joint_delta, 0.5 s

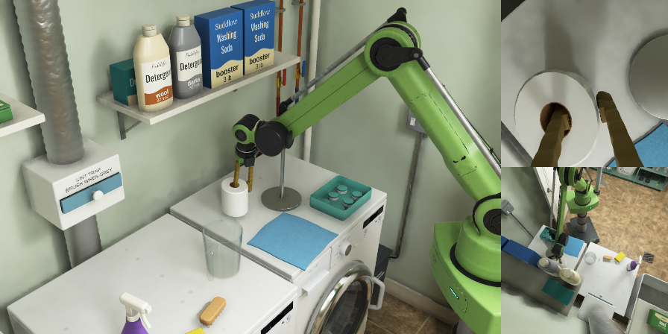R joints 35 43 135 -6 81 38, 692 -481 91, 6 -18 -98, -95 -31 0, 31. Torso joints 331. Camera 787 1057 1076, -7 -86 -50, -100 8 0

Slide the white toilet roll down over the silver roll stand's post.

R499485485502500502491
